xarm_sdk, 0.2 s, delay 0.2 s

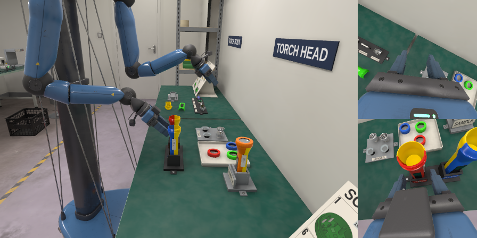R 402 -52 113, 71 22 -66, 30 -95 0, 66. L 531 364 257, 55 39 -74, 58 -82 0, 53. Base. Camera 702 -914 511, -26 90 -36, 96 28 2
right.set_servo_cartesian([402.4, -51.5, 112.6, 179.8, -48.4, 17.6])
right.set_gripper_position(598)
left.set_servo_cartesian([531.2, 364.4, 256.7, -179.9, -42.0, 35.1])
left.set_gripper_position(479)
base.move(0.0, 0.0, 0.0)

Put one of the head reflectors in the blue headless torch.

right.set_servo_cartesian([379.6, -105.2, 160.3, 179.1, -46.9, 12.1])
left.set_servo_cartesian([530.5, 364.1, 257.3, -179.9, -42.1, 35.1])
base.move(-0.2, -0.1, 0.0)
